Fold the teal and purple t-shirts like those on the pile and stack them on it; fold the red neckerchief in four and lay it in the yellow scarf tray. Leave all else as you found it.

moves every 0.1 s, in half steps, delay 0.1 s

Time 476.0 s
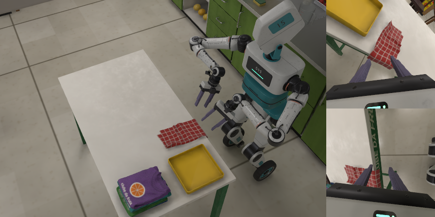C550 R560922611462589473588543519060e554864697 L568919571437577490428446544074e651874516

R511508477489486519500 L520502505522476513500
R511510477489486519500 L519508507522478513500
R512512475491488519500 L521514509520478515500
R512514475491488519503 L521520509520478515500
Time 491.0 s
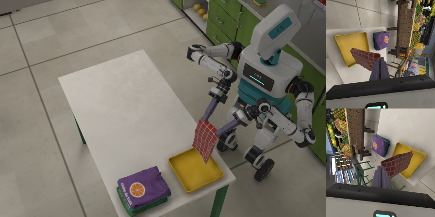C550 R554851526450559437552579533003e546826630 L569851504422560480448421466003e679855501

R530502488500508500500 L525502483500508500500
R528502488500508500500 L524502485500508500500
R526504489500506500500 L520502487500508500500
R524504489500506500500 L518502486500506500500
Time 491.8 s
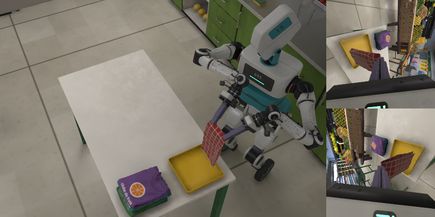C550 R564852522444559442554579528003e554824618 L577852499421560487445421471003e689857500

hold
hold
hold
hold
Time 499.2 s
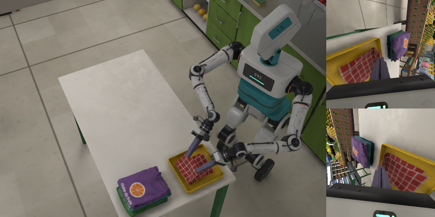C550 R534911508448563443558575530003e549854618 L546911485423563489442424469003e670879509

R514520512503500494500 L515520510503500494500
R517522510503500494500 L517522510503502494500
R515520510503500494500 L517520510503502494500
R517520510503500496500 L517520510503500494500
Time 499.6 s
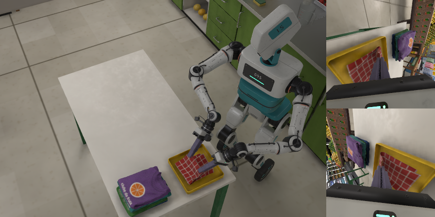C550 R537915511450566444561573532003e549856619 L550915488426567490439427469003e672880509

R517520510503500494500 L517522510503500494500
R517522510503500494500 L517522510503500494500
R517520510503500494500 L517520510505500495500
R517520510503500494500 L515518510505500495500
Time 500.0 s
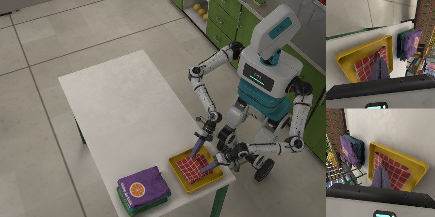C550 R541920513453569446564570533003e549858619 L553920490429570492436431467003e675882509

R515518510505500495500 L515518510503500494500
R513516508505500495500 L515518510503500494500
R513514506503500494500 L511514508503500494500
R511512506 L509510505
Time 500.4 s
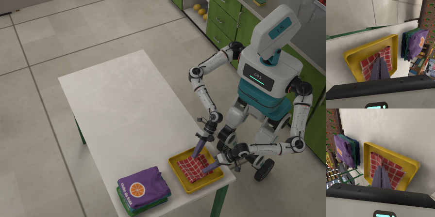C550 R544923515455572447566566535003e549859619 L557924492431572493434434465003e677883509

R507508505501500496500 L505508505503500496500
R503506505 L505508505
hold
hold
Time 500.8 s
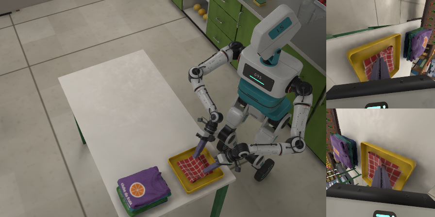C550 R545925516457574448568565535003e548860620 L558925493433574494432436464003e677883509

hold
R500500500
R502500500 L500500500
R504502503502500498500 L504502503500500498500
R507504505503500496500 L508504503501500496500
R511506506503500494500 L511506506503500494500
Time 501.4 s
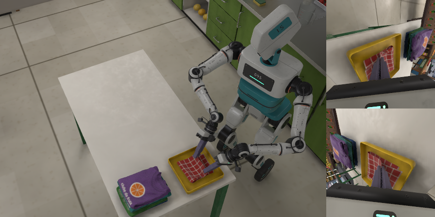C550 R546925516457574448568564536003e548860620 L558925493433574494432436464003e677883509

R513508506505500495500 L513506508503500494500
R513508508505500495500 L513508508503500492500
R515508508503500492500e498494502 L515510508505500493500
R515508508503500492500 L515508508505500493500
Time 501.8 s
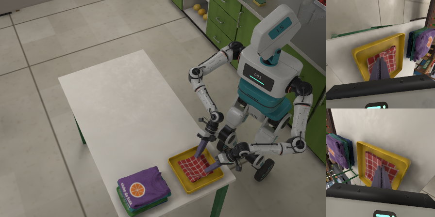C550 R548927518460577450570561537003e549861620 L561927495437577495429440463003e678883509

R515508508505500493500 L517508508503500492500
R517510508505500493500 L515508508503500494500
R515510508503500492500 L515508506503500494500
R515508508503500494500 L513508506505502493500
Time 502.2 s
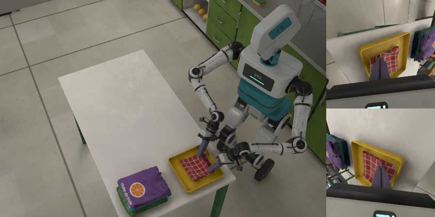C550 R552929519464580452574556539003e548860620 L564929496440580497427444461003e679883508

R511508508503500494500 L511508508
R507508505 L507506505503500496500
R504506503503500496500 L506506503
L502504500501500496500
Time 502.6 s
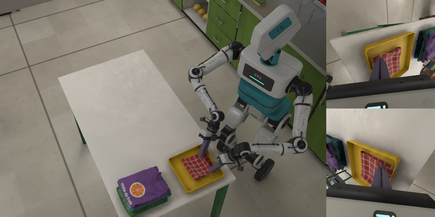C550 R554930521467582453575552539003e548861620 L567930498443582500425447461003e679882508

hold
hold
hold
hold
R498498500500500500500 L498496500500500502500
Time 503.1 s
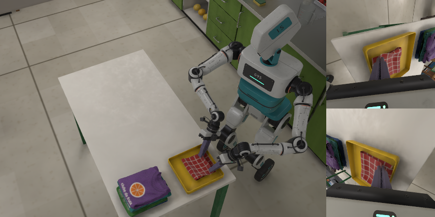C550 R554930521468583454576552540003e548861620 L567930498444583500424449461003e679882508

R496492497500500502500 L494490497499500504500
R493484495499500506500 L493482495497500504500
R489476492497500508500 L489474494497500506500
R485470492495500507500 L485468492497500510500
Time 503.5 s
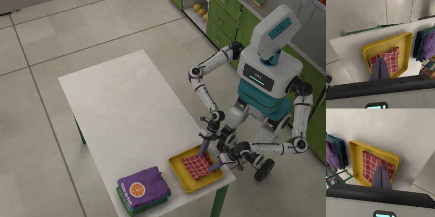C550 R553928520465581453574554539003e548860620 L566928497442581499425446461003e679882508

R481466489495500509500 L482464487494500511500
R480462485494500511500 L480462485494500511500
R478462483494500513500 L478462485494498511500
R476462483494500513500 L476462484494498513500
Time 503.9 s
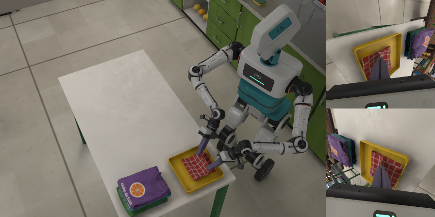C550 R549920517460577450570561537003e548857620 L562920494436576496430439463003e679881507

R478462485494500511500 L476460484492500513500
R478460485494500511500e500476498 L478460483492500511500
R478462483495500509500 L480462483495500509500
R478464483495500509500 L480464485497500510500
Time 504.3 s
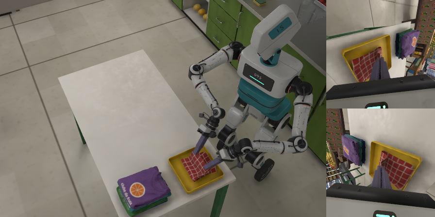C550 R544911514453571447564569534003e548853619 L557911491429570492436431466003e678879507

R480464485495500509500 L478462485495500509500
R480462485495500509500 L478460483495500509500
R478460485495500509500 L480462483495500509500
R478462485495500507500 L480462485495500509500
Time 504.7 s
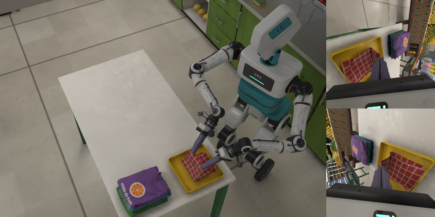C550 R540903510449565444560574532003e549850618 L552903487425565490441426468003e675877507

R480462485495500507500 L480460485495500507500
R480462485497500508500 L480462487497500506500
R482462485497500506500 L482462487497500506500
R484464486497500504500 L482462487497500506500
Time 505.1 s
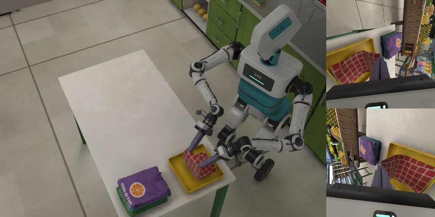C550 R535895507445561443556578530003e549847617 L548894484421561488444422471003e672874507

R484464488497500504500 L484466488
R485470490 L485470490499498504500
R489476492498500502500 L489476492
R493482495 L493480493498500502500
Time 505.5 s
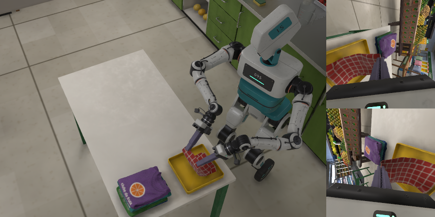C550 R532888505444559442554579529003e550845616 L544887482420558487447420471003e668871507

R493486495 L495486495
R496492497500500502500 L496494497500500502500
Re502488498
L500500500
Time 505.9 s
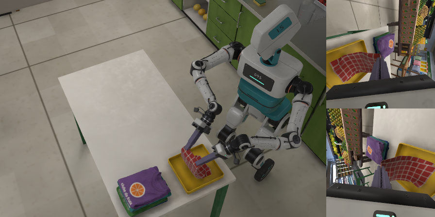C550 R531885504444559442553580528003e550844616 L543885481419558487447420472003e667869507

R500500500
hold
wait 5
R498504500 L498504500
R496508499 L496508499
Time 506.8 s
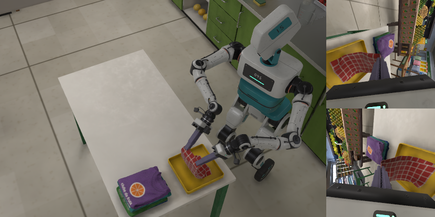C550 R531885504444558442553580528003e551842616 L543885481419558487447420472003e667870507

R494512499 L496512499
R494514499 L494514499
R494516499498500502500 L492518499498500502500
R492520499 L492522499e502502500
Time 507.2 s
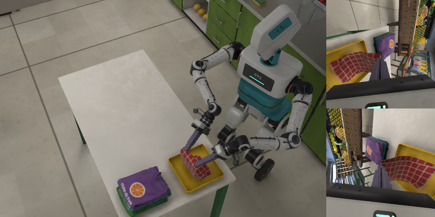C550 R530888504444559442553580528003e550844616 L542887481419558487447420472003e666870508

R490524499 L492526497e498504502
R490528497 L491526495
R490530499 L490530499500502500500
R494530499 L492528499
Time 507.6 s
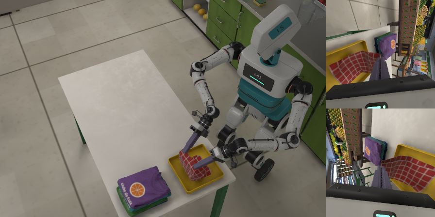C550 R528893503443558441553580528003e550847616 L540893480419557487448419472003e665872508

R498530502 L498530502
R503530505500500498500 L503532505500500498500
R509528509503500496500 L509528507501500496500
R512526512503500496500 L513526510503500496500
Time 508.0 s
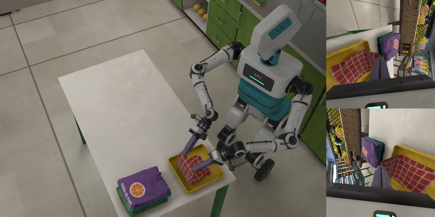C550 R527900504444558441553580528003e550850616 L540899481419558487447420473003e665875510

R516524512503500494500 L514526512503500494500
R518524513503500494500 L518524513503500494500
R520524513503500494500 L520522513503500494500
R520524513505500495500 L520524513505500493500
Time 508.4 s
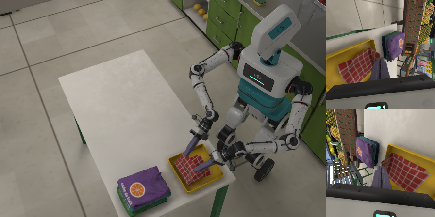C550 R530905506446561442556577529003e549852617 L543905483422561488444422471003e668877509

R518522513505500493500 L520524515505500493500
R518522513503500492500 L520522513503500494500
R518522513503500494500 L521522511503500494500
R520524513503500494500 L518524513503500492500
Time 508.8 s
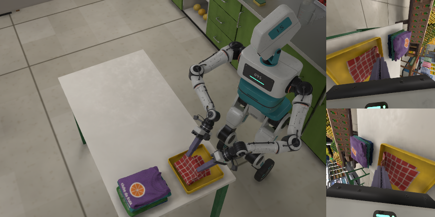C550 R535910509449566444560573532003e549854618 L547910486425565490440426469003e671879509

R520524513503500494500 L518524513503500492500
R518524513503500494500 L518524513503500494500
R518524513505500493500e500500500 L518524513505500495500
R519524511505500491500 L519526511505500493500
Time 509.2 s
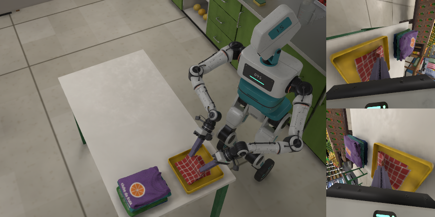C550 R539916512452569445563570533003e548857619 L552915489428569491437430467003e673880509

R517522508505500493500 L517524510505502493500
R515522510505500493500 L513520510503500492500
R511518508503500492500 L511516508503500492500
R507514507503500494500 L509514507503500494500
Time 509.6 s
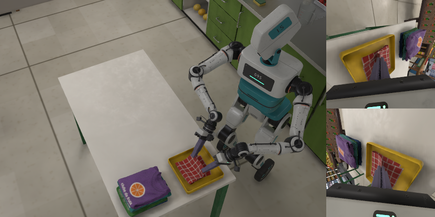C550 R543921514456573448567565535003e548857619 L555920491432573493433434465003e675881509

R507510505503500496500 L507512505503500496500
R506508503 L506508503501500496500
R502504500500500498500 L502504500
R500502500
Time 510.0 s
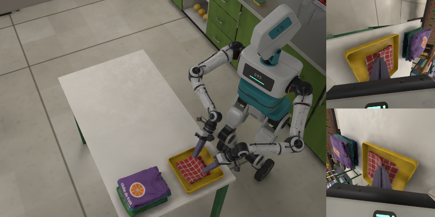C550 R544923515458575449569563536003e548858619 L557923492434575495431437464003e675881509

hold
hold
R504500503 L504500503502500500500
R507500505 L507500505
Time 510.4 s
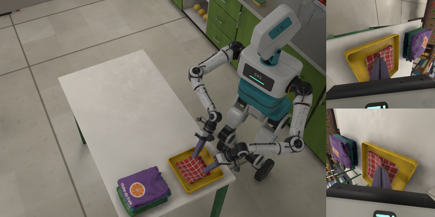C550 R544923515459575449569562536003e548859619 L557923492434575495431437464003e675881509

R511502506500500498500 L509502505502500498500
R511504506 L511506506503500496500
R509506507503500496500 L511510508503500496500
R509510507505500495500 L511512510503500494500
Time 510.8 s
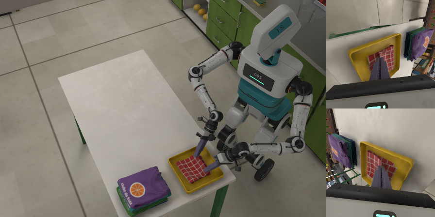C550 R547924517459576449570562536003e548859620 L559924493435576496430439463003e676882508

R509512505503500494500 L509512507503500494500
R510514503503500496500 L507514505503500496500
R507516505503500496500 L507516505503500496500
R506514503 L506514503
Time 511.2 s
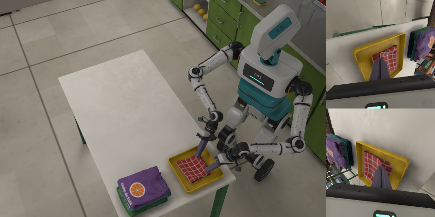C550 R549927518462578451572558538003e548860620 L561927495438578497428442462003e677882509

R504512503500500498500 L504510503
R502508502 L502508500500500498500
R500504500
hold
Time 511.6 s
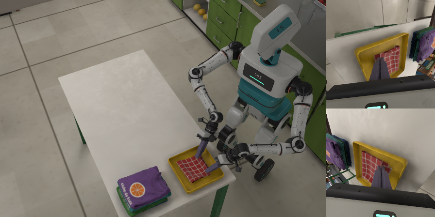C550 R549929518463579451572558538003e548861620 L562929495439579497428443462003e677883509

L500500502
hold
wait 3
R500498500500500500511 L500500498500500500511
R498498500500500500521 L498498498500500500521
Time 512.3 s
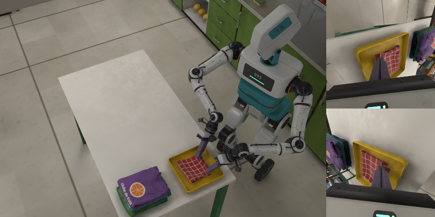C550 R549929518463579451572557538003e548861620 L562929495439579497427443462003e677883509

R496496497 L496496497
R494494497500500500527 L494494499500500500527
R498494500 L496494499
R500494500 L500494500500500500510
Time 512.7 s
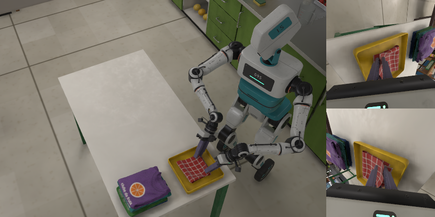C550 R549928518463579451572558538030e548861620 L561928495439579497428442462022e676883509

R506496503 L508494501
R511496506 L514496504
R515494508 L515496508
R517492508500500500503 L517494510
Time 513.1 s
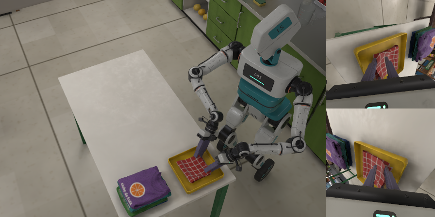C550 R550927518463579451572558538030e548860620 L562927495439579497428442462032e678882508

R515490510 L517490508
R515484508 L515484508
R515470508e498480498 L515470508
R519458509500500498504e496468499 L517458508500502500503
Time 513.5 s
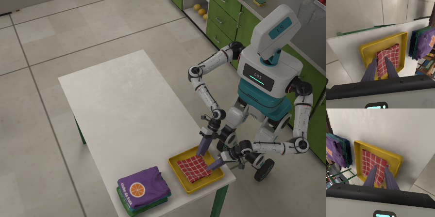C550 R553924520463579451572558538030e548859621 L566925497439579497428442462032e681882507

R523446511e496470501 L521444511
R526436514502500500504e498468500 L526436514500500498506
R530428516e498460498 L530428516
R530428516500500500504 L532428517502500500504
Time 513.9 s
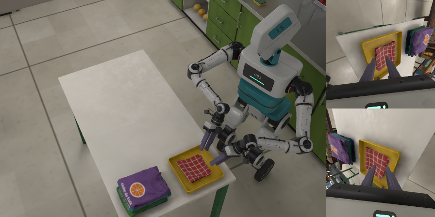C550 R558913523463579451573557538038e547852621 L571913500439579497427442462038e685878505

R526438514 L526438514
R521452511 L521452511
R511474506 L511474506
L504492503
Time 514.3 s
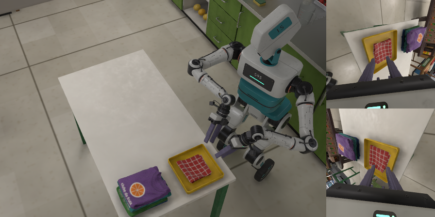C550 R564899526463579451573557538042e547845621 L577899503439579498428442462042e688873503

hold
hold
R509494507500500500511 L508492503500500500510
R518484515500500500531 L519484507498500500530
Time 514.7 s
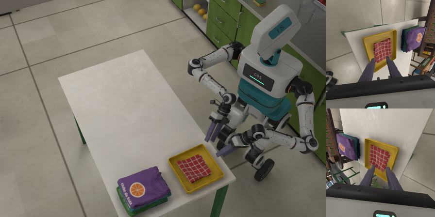C550 R564898526463579451573557538042e547845621 L577898503439579498428443462042e689872503

R525474526 L533476511
R532472533500502500539 L542472514500500500539
R537472538 L548472517e541478494
R537476540502500500515 L550476517500500498514e541480496
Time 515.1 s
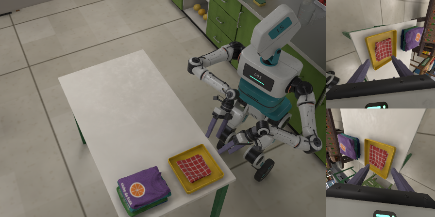C550 R570893531463579451573557538091e547842622 L584893505439579497428442462092e694870502

R537478542 L550478517
R539480542500500500514 L550480517500500498515
R539484542e504478501 L552482515
R537486542502500500508e506480497 L550486517502500500507
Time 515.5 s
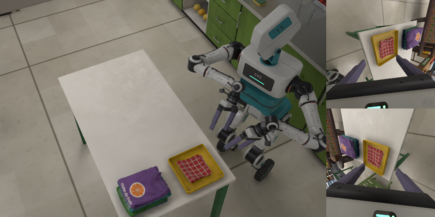C550 R578888540463579451573558538120e547839622 L595888509439579496427442462121e703867501

R529488534 L542490514
R521494523 L529494510
R510498512 L513498506
L504500503
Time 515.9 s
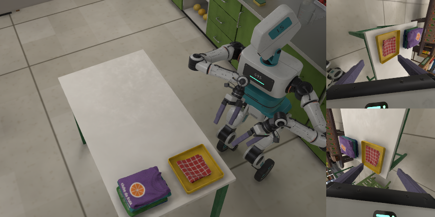C550 R585886548463579451572558538128e548836622 L604886512439579497428442462128e712865502

hold
hold
hold
hold
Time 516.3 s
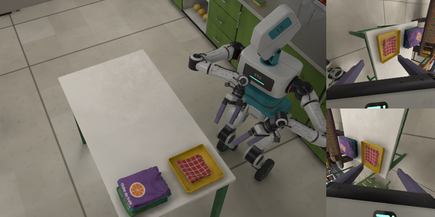C550 R585886548463579452572557538128e548836622 L605886512439579497427443462128e713865502

hold
hold
hold
hold
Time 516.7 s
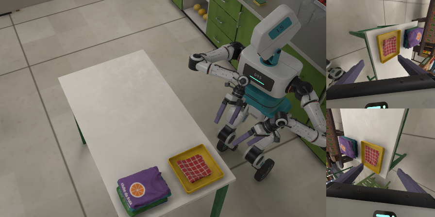C550 R585886548463579452572557538128e548836622 L605886512439579497427443462128e713865502

done
